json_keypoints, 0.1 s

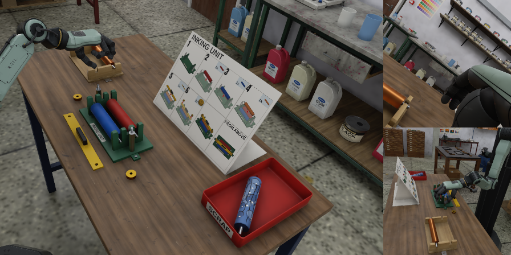R 639 -230 133, 31 -33 -89, 61 -65 45, 47, tips 19 23 148, 30 89 150, 8 89 150, -14 48 80. Camera -377 -648 776, 75 4 -66, 16 -98 12
{"arm": {"points": [602.3, -190.1, 239.6, 618.8, -208.3, 117.5, 659.6, -251.7, 147.8], "thumb": [19.3, 22.8, 148.4], "index": [30.4, 88.7, 149.9], "middle": [8.3, 88.7, 149.5], "ring": [-13.5, 48.1, 79.7]}}

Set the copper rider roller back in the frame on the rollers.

{"arm": {"points": [658.8, -167.6, 225.7, 679.3, -188.8, 106.1, 713.6, -225.0, 131.5], "thumb": [19.8, 27.9, 147.9], "index": [30.4, 86.1, 149.5], "middle": [8.4, 86.9, 149.0], "ring": [-13.5, 48.6, 78.7]}}
